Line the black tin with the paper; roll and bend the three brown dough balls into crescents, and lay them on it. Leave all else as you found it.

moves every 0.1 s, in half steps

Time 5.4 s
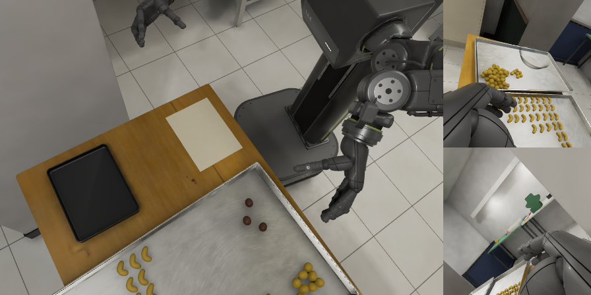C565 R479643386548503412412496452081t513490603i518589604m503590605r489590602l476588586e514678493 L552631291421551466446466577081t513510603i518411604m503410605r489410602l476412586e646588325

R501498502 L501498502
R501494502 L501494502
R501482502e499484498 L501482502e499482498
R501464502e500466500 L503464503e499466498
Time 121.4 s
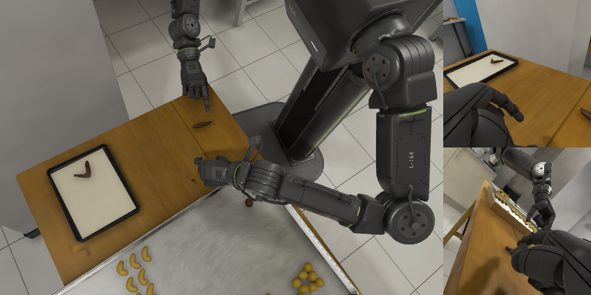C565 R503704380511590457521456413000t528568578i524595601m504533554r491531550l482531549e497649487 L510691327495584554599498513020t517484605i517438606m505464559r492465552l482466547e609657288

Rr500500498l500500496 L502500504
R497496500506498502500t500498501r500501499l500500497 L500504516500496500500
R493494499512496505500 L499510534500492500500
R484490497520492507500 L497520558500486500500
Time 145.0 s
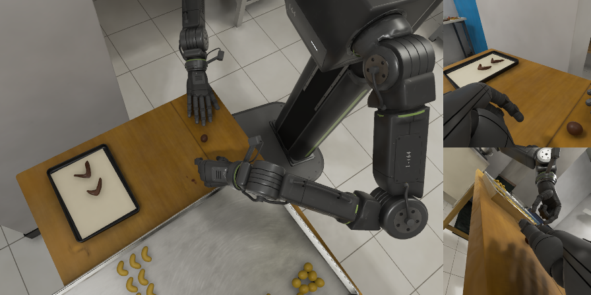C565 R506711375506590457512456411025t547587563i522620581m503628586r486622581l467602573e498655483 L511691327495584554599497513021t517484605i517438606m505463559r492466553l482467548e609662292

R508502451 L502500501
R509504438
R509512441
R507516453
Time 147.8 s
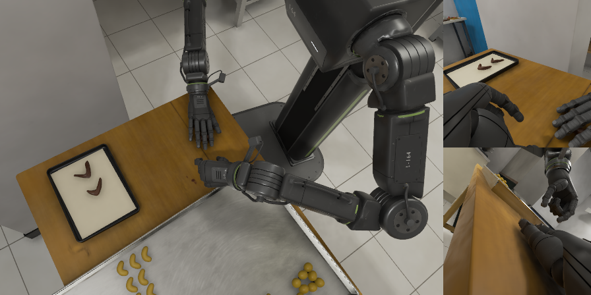C565 R507717362506590457512457411025t547587563i522620581m503630583r485623581l466604570e500664472 L511691327495584554599497513021t517484605i517438606m505463559r492466553l482467548e609662292

R494496559i500500501m500501500
R496496539m500501501r500500499
R499500507i500500501m500501501
R505502476m500497505r500501498
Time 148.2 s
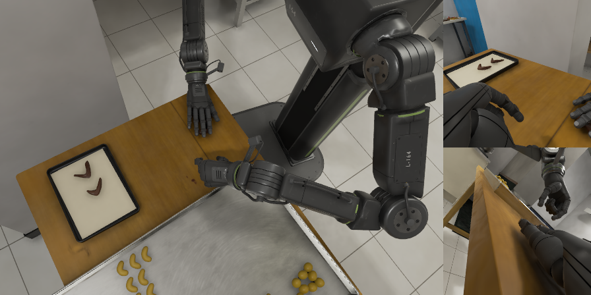C565 R506716369506590457512457411027t547587563i523621581m503632581r485621583l466604570e499660477 L511691327495584554599497513021t517484605i517438606m505463559r492466553l482467548e609662292

R510506445i500499501m500496506r500501497
R511508427i500499500m500495506r500501497
R512508428i500499500r501502495
R509508444r501503494
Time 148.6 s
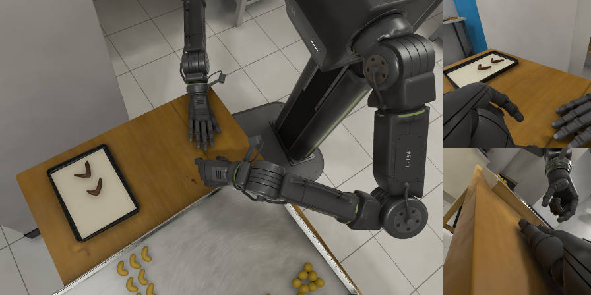C565 R508717358506590457513457411025t547587563i523620581m504629586r485622582l466604570e500666468 L511691327495584554599497513021t517484605i517438606m505463559r492466553l482467548e609662292

R504504474r500503494
R500502506r500500501
R495500536i500501500r500498503
R493498557i500500501r500498503
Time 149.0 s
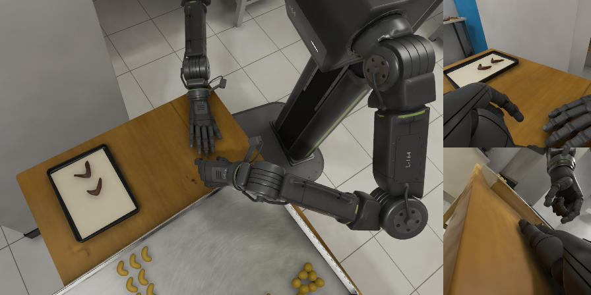C565 R508718357506590457513457411025t547587563i523621580m504629585r485623580l466604570e501667467 L511691327495584554599497513021t517484605i517438606m505463559r492466553l482467548e609662292

R492496567r500499502
R492494570
R494492559i499499501
R496492544i499499501r500499501
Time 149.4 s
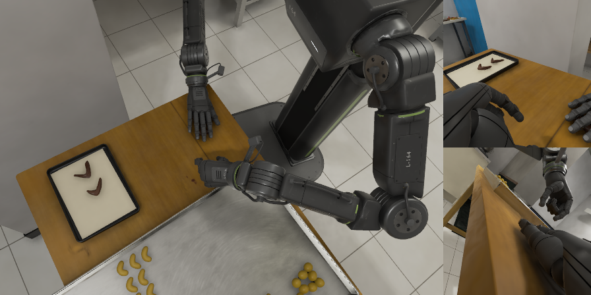C565 R507716368505590457513457411025t547587563i523621581m503629586r485623581l466604570e499661476 L511691327495584554599497513021t517484605i517438606m505463559r492466553l482467548e609662292

R498494527i499499501
Rr500499501
hold
hold
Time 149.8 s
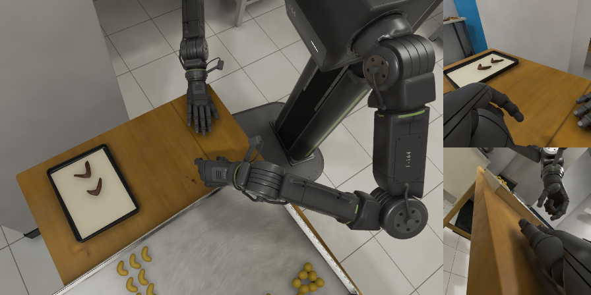C565 R506716371506590457512457411025t547587563i522620582m503628586r485622582l466604570e498658479 L511691327495584554599497513021t517484605i517438606m505463559r492466553l482467548e609662292

hold
R503504484
R506510466i500500501
R510512443
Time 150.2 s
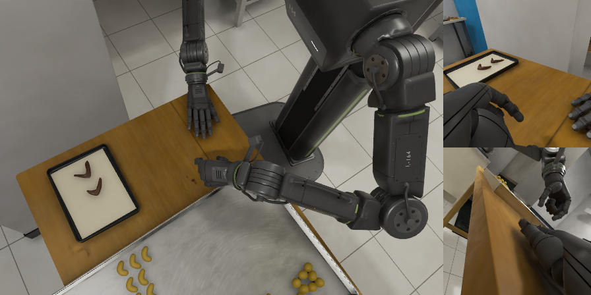C565 R507716367506590457513457411025t547587563i522621581m503628586r485622582l466604570e499660477 L511691327495584554599497513021t517484605i517438606m505463559r492466553l482467548e609662292

R512512428m501498501
R512508428i500499501
R509504444i500499500m500499501
R503502481m500498503
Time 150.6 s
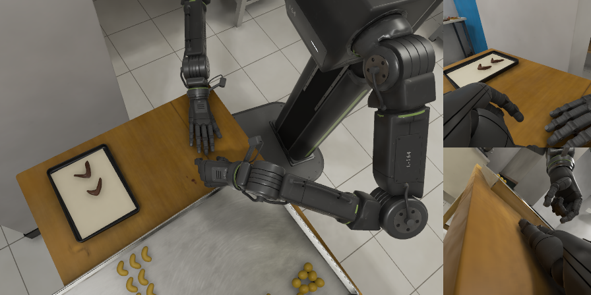C565 R508718356506590457513457411025t547587563i522620581m504628586r485622582l466604570e500667467 L511691327495584554599497513021t517484605i517438606m505463559r492466553l482467548e609662292

R499502520i500499500m500498503
R493498557i500499501m500498502
R490496579i500498502m500499502
R490494579i500500501
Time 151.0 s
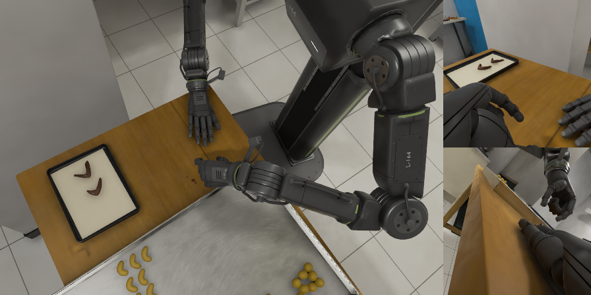C565 R507717365506590457513457411025t547587563i522619582m504629585r485622582l466604570e500664472 L511691327495584554599497513021t517484605i517438606m505463559r492466553l482467548e609662292

R492494564
R497490540m499498502
R499484520m499499501
R500468516
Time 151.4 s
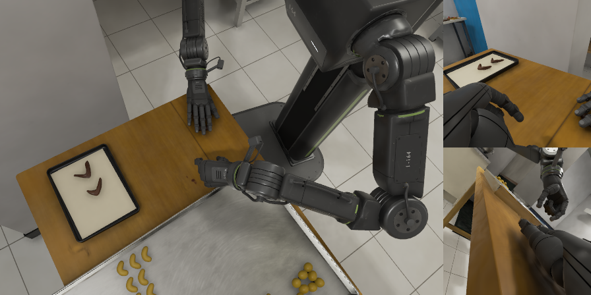C565 R506715371506590457513457411024t547587563i522620582m503628587r485621582l466604570e498658479 L511691327495584554599497513021t517484605i517438606m505463559r492466553l482467548e609662292

R500452518
R499440526i500500499m500500499
R499438528m500502497
R499456523
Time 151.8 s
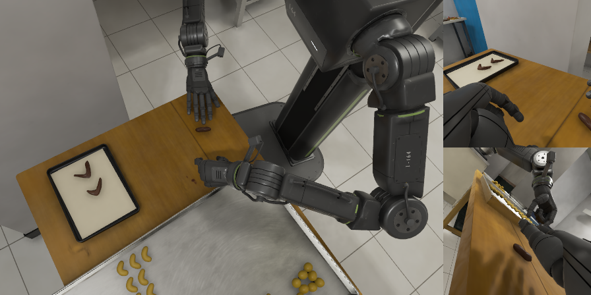C565 R505705376505590457512457411023t547587563i522620581m503626589r485621582l466604570e499654485 L511691327495584554599497513021t517484605i517438606m505463559r492466553l482467548e609662292

Rm500503497
hold
Ri500500501m500502497
Rm500502497
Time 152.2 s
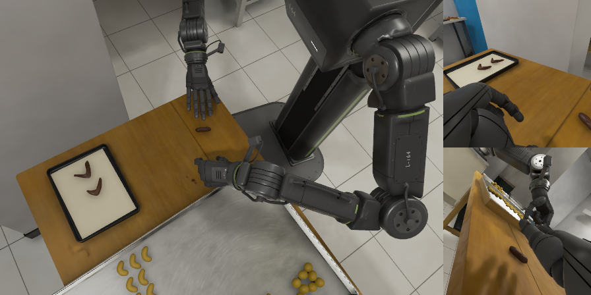C565 R505704377506590457512457411025t547587563i522620581m503629586r485621582l466604570e499652486 L511691327495584554599497513021t517484605i517438606m505463559r492466553l482467548e609662292

R503502500i500500501m500501499
R502512494m501500500
R503524487m500499501
R504540477
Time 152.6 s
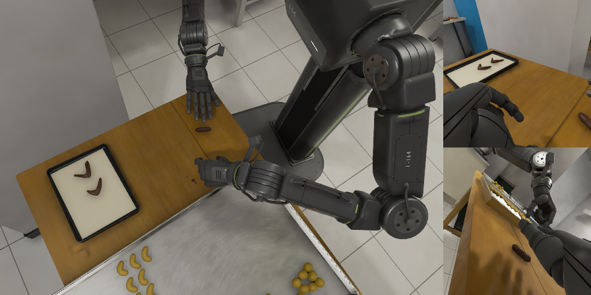C565 R506706375506590457512457411025t547587563i522620582m504629586r485621582l466604570e499653485 L511691327495584554599497513021t517484605i517438606m505463559r492466553l482467548e609662292

R507552471498500499500i500500499
R507550471
R507540474
R504528480
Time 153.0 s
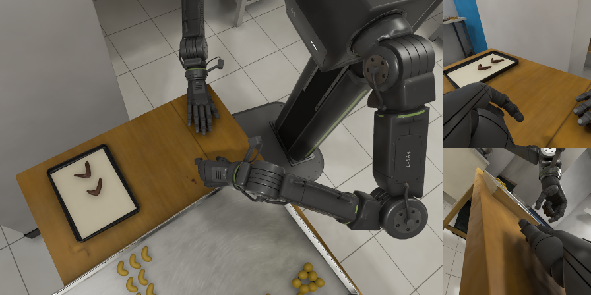C565 R507715370507590457512456411025t547587563i522620581m503629586r485621582l466604570e498658479 L511691327495584554599497513021t517484605i517438606m505463559r492466553l482467548e609662292

R502518489
R498510509
R498504527
R497500540i500500501
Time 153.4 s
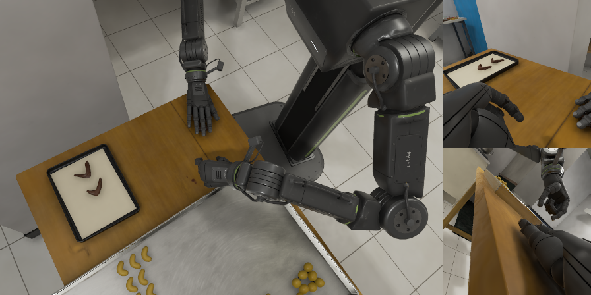C565 R506716371506590456512456411026t547587563i522621580m503630585r485622581l466604570e497657478 L511691327495584554599497513021t517484605i517438606m505463559r492466553l482467548e609662292

R496500541
R498502517500498500500r500499501
R503504487i500498502m501498502
R508506454
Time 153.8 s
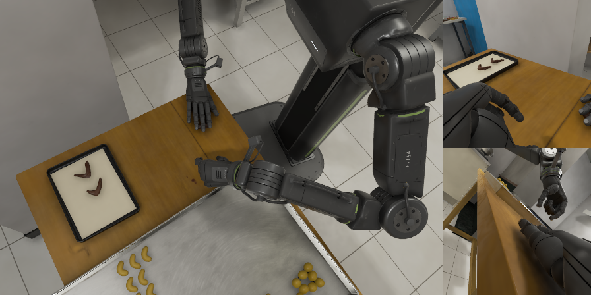C565 R506717373507590456513455411026t547587563i523621581m503629585r485622581l466604570e494652478 L511691327495584554599497513021t517484605i517438606m505463559r492466553l482467548e609662292

R511508435i500498502
R510508437
R508506451502502501500m500499502r501498502
R503502484
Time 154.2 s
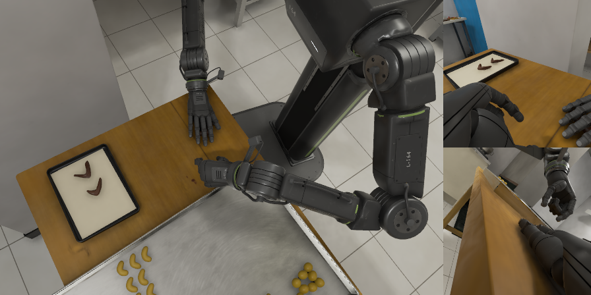C565 R508718363507590456513456411025t547587563i523620581m504629585r485621582l466604570e498662472 L511691327495584554599497513021t517484605i517438606m505463559r492466553l482467548e609662292

R498500517
R494498550i499499501
R492498567
R492496567r500500501
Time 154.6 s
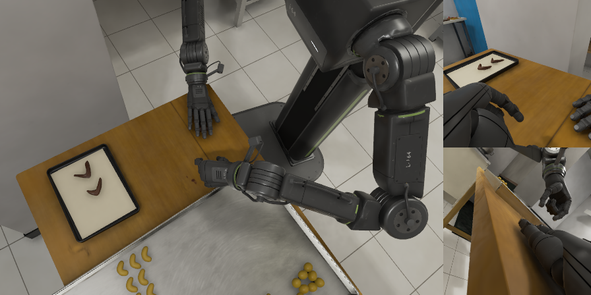C565 R506717370506590456513456411025t547587563i522620581m504630585r486622582l466604570e498659476 L511691327495584554599497513021t517484605i517438606m505463559r492466553l482467548e609662292

R492498554
R497500521
R502504489r500499501
R510506455m500497502r499499500
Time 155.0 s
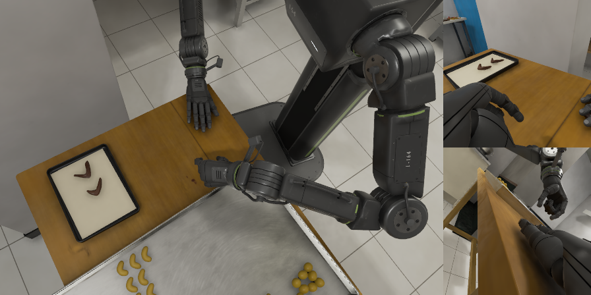C565 R506717373506590456513456411025t547587563i522620581m504629585r485623581l466604570e495654479 L511691327495584554599497513021t517484605i517438606m505463559r492466553l482467548e609662292

R510508437r499499500
R510506437r500498502
R506504450
R503502484i500499501
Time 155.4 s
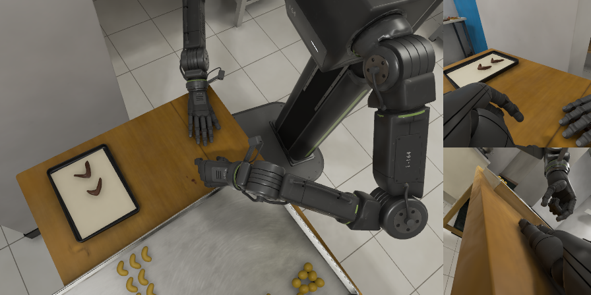C565 R508718363506590456513456411024t547587563i522620582m504628586r485621582l466604570e499663472 L511691327495584554599497513021t517484605i517438606m505463559r492466553l482467548e609662292

R498500517m499500501e502496513
R494498550r500499502e493472536
R492496567i500499502e482450545
R495496567i501500501m500499501e467434535
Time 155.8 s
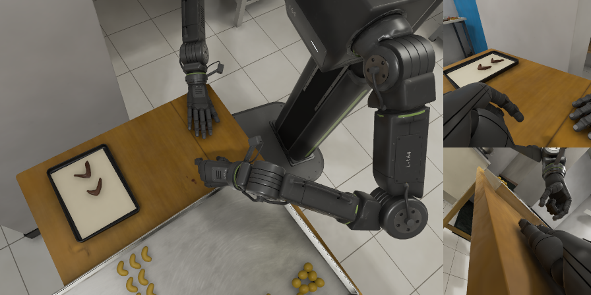C565 R506717370506590456513456411025t547587563i522621581m503629586r485623581l466604570e498660477 L511691327495584554599497513021t517484605i517438606m505463559r492466553l482467548e609662292

R497496556r500499501e451422513
R498492536e471452512
R496484520i500498502e501486520
R498468517m501500501e521506534
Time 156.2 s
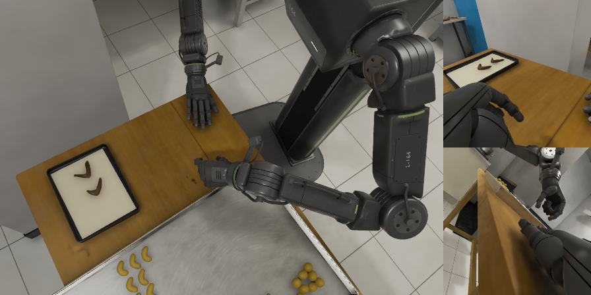C565 R506715376506590456513456411024t547587563i523620582m503628587r485621583l466604570e494651480 L511691327495584554599497513021t517484605i517438606m505463559r492466553l482467548e609662292

R497450521m501500500r501500499e521496542
R498440527i500501499m500501499e516482543
R498440530m500502498r500502497
R500458521m500502497
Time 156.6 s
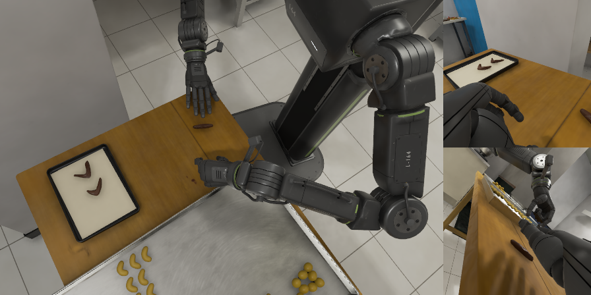C565 R505705381506590457513456411025t547587563i523621582m504628587r486619585l466604570e498649488 L511691327495584554599497513021t517484605i517438606m505463559r492466553l482467548e609662292

hold
Ri500500499r500502497
hold
hold
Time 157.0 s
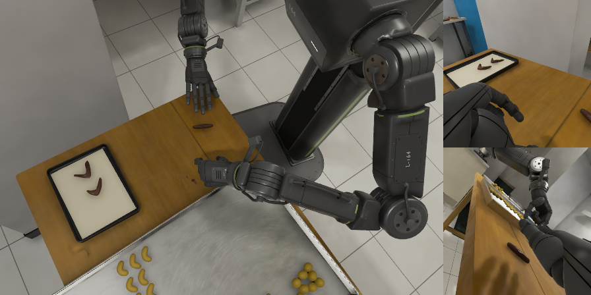C565 R505704381506590457513456411024t547587563i523620581m504627589r486619585l466604570e498648489 L511691327495584554599497513021t517484605i517438606m505463559r492466553l482467548e609662292

Rt500500501i500499501m500501499r500501499l500501499
R502498501t500496505i500494507m500481513r500496504l501500500
Rt496490511i501483515m500435515r502457517l502480515
Rt489485514i502479516m501410484r505420499l510443514
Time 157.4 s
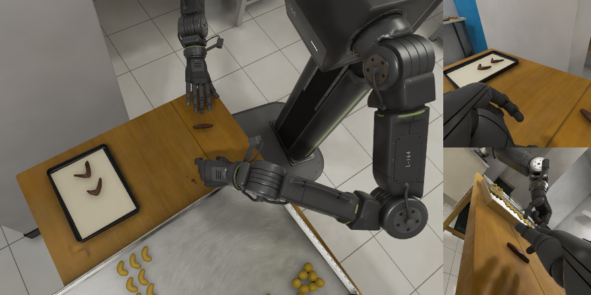C565 R505704381506590457513456411005t547580571i523610591m504584607r487595600l467594580e498647489 L511691327495584554599497513021t517484605i517438606m505463559r492466553l482467548e609662292

Rt480484511i501478514m501431452r506421460l515429485
Rt481489506m501469453r503455449l511449463
Rt488494501l507482462
Rt494494498l503499482
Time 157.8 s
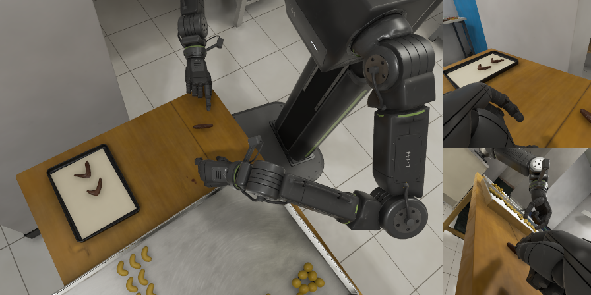C565 R505704381506590457513456411000t526571580i524592602m505533557r491531552l481531549e498647489 L511691327495584554599497513021t517484605i517438606m505463559r492466553l482467548e609662292

Rt502494498m500501496r500501496
R501498498503500500500t501497500m500501497l501500498 L501502508
R498496499507498501500t500497500 L499506523
R494492495517498502500t500498500r500500499 L496514544
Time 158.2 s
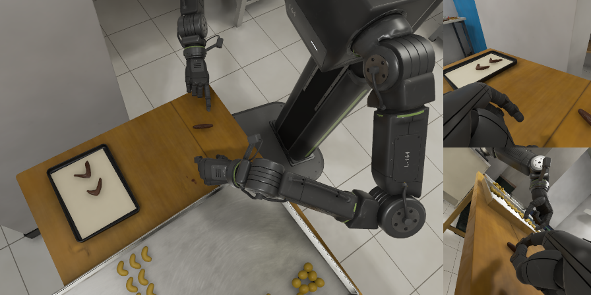C565 R505704381506591459513459410000t528566579i524592602m505534554r492532550l482531546e498648489 L510692329495584554599497513021t517484605i517438606m505463559r492466553l482467548e609663292

R488488492526498504500 L493522566
R482486490533500505500 L490526581500498503500
R481484489536500507500 L491530590
R485490487534500506500 L490530587
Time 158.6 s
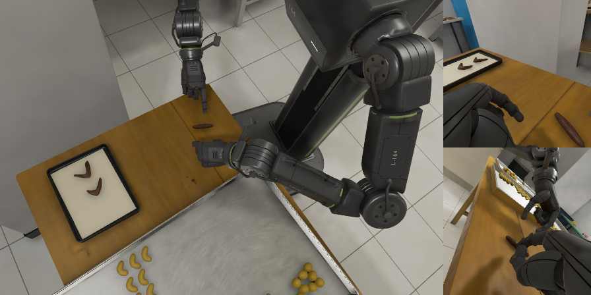C565 R501702380504597478515477404000t528566579i524592602m505534554r492532549l482531546e495648485 L508697343494584554599498513021t517484605i517438606m505463559r492466553l482467548e606670299

R490498484527500505500 L491532574
R496508480519500503500 L494528556
R500516479 L497526540
R503518479 L499520528
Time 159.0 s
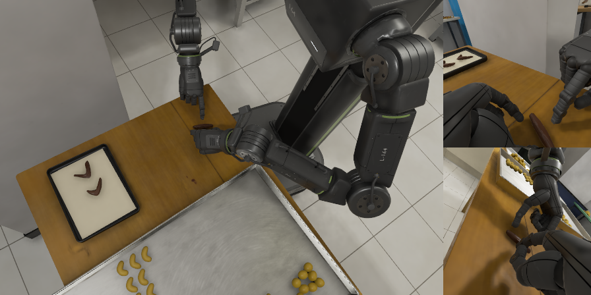C565 R500703376502599488515488402000t528566579i524592602m505534554r492532549l482531546e492649478 L507702353494584554599498513021t517484605i517438606m505463559r492466553l482467548e603677306

R506514481 L499512520500498500500
R505508486 L499506513
R505502486 L501502508
R503500487 L500500506
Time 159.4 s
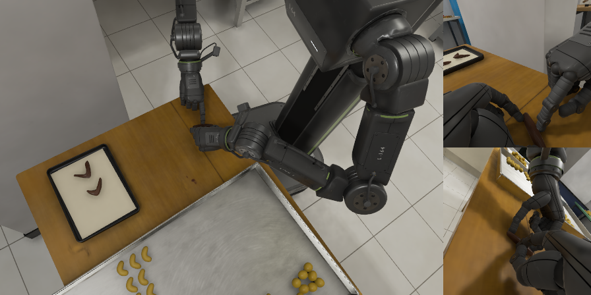C565 R501705374502599488515488402000t528566579i524591602m505534554r492532549l482531546e492651474 L507703355494584554599498514021t517484605i517438606m505463559r492466553l482467548e603679309

R503498487
R503500487
R503500487i500503499
R503500487i500505498
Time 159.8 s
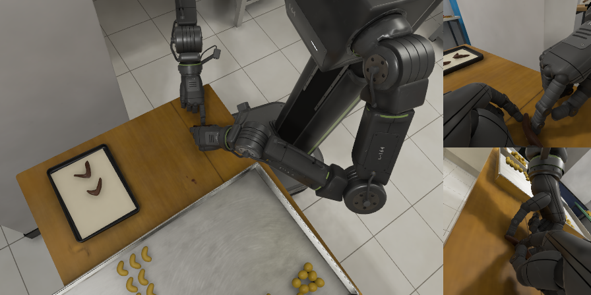C565 R501705372502599488515488402000t528566579i524588603m505534554r492532549l482531546e491652472 L507703355494584554599498514021t516484605i517438606m505463559r492466553l482467548e602679309

R503498487
R503498487i501507497
R504498490i501509497 Li501500500
Ri501510497
